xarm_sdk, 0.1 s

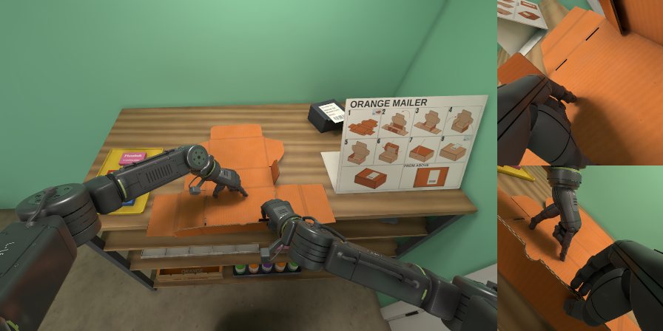R 410 -69 75, 23 12 -97, 94 23 25, 13, tips 13 27 104, 17 52 105, 3 52 105, -10 49 103, -23 51 91. L 535 34 11, 0 2 -100, -3 100 2, 59, tips 12 8 103, 13 -90 103, 5 -37 62, -9 -33 56, -17 -32 50. Base. Head -3 49. Camera 128 -3 631, 65 -3 -76, -5 -100 0
right.set_servo_cartesian([409.7, -69.0, 75.1, 165.7, -3.3, 104.7])
right.set_gripper_position(135)
right.move_thumb(12.9, 26.7, 104.0)
right.move_index(17.1, 52.1, 104.5)
right.move_middle(3.4, 52.1, 105.0)
right.move_ring(-10.4, 48.8, 102.6)
right.move_little(-22.9, 50.6, 91.5)
left.set_servo_cartesian([535.2, 34.1, 10.6, 178.8, 0.3, -178.3])
left.set_gripper_position(619)
left.move_thumb(12.4, 7.8, 102.5)
left.move_index(13.0, -90.4, 103.2)
left.move_middle(4.9, -36.6, 62.2)
left.move_ring(-8.6, -33.5, 56.3)
left.move_little(-17.5, -32.4, 50.3)
base.move(0.0, 0.0, 0.0)
head.move(-3.0, 49.3)

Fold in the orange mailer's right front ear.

right.set_servo_cartesian([408.1, -70.0, 99.3, 165.2, -5.5, 105.6])
right.set_gripper_position(145)
right.move_thumb(12.4, 24.8, 103.9)
right.move_index(17.7, 54.1, 105.0)
right.move_middle(3.4, 54.1, 105.1)
right.move_ring(-10.4, 51.8, 102.5)
right.move_little(-22.9, 53.6, 91.5)
left.set_servo_cartesian([533.1, 33.9, 1.5, 178.6, 0.0, -178.3])
left.set_gripper_position(611)
left.move_thumb(16.9, 5.7, 103.6)
left.move_index(15.2, -95.3, 100.3)
left.move_middle(4.9, -36.6, 62.1)
left.move_ring(-8.6, -33.6, 55.9)
left.move_little(-17.6, -32.3, 50.6)
base.move(0.1, -0.1, 0.0)
